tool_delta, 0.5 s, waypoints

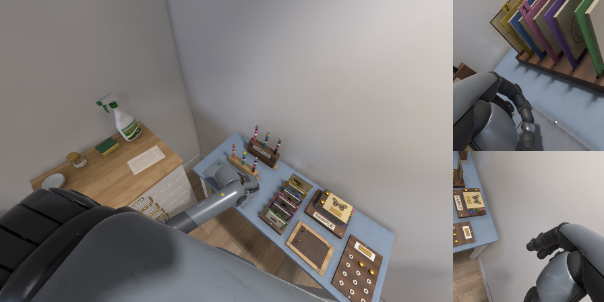R 708 197 -139, 1 96 -28, 13 28 95, 96, tips 17 -13 122, 29 106 123, 6 107 125, -18 107 121. L 101 713 299, -1 100 1, -91 0 -41, 2, tips 17 -32 107, 25 -56 109, 6 -44 69, -13 -40 61. Base. Head 22 53. Camera 1559, 0 80 60, 100 0 0

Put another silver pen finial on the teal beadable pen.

R500500500t500500500i500500500m500500500r500500500 L457485404500500515499t501496499i500504499m500500496r500499498 B500500500 E500500
